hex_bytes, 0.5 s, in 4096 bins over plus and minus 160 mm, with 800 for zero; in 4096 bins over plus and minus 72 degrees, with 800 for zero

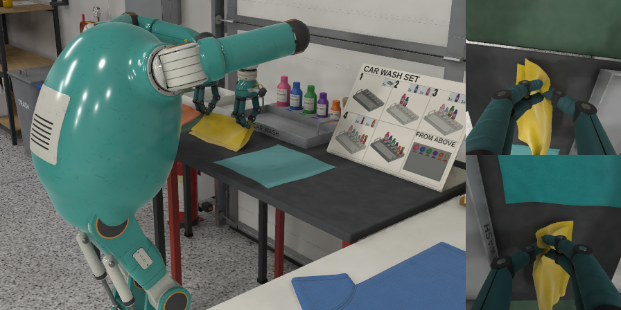R 43 592 1932, -1 100 -1, -75 -1 -67, 0, tips 0 -8 144, 12 7 146, -12 7 145. L -93 591 2084, 0 100 -1, 74 1 67, 0, tips 0 9 144, 12 -9 145, -12 -6 145. Base. Camera 1468, 0 34 94, 100 1 0

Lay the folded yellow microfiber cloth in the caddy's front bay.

9395C04DB89A807836FFF8008008008008008008008008006CFA7B4DC76D7FC826FFF800800800800800800800800800800800800
